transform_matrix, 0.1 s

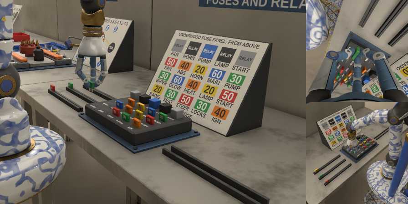R 369 111 989, -3 0 -100, 100 0 -3, 5, tips 0 -13 146, 6 6 144, -7 6 144. Base. Camera -113 -846 1258, 58 76 -29, 80 -60 3
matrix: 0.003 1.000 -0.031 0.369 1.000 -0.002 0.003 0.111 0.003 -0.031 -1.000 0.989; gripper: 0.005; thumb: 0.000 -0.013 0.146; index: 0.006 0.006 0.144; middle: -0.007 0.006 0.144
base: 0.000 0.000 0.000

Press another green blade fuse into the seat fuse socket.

matrix: 0.003 0.999 -0.048 0.372 1.000 -0.003 -0.005 0.057 -0.005 -0.048 -0.999 0.986; gripper: 0.000; thumb: 0.000 0.006 0.135; index: 0.002 -0.009 0.137; middle: -0.003 -0.008 0.138
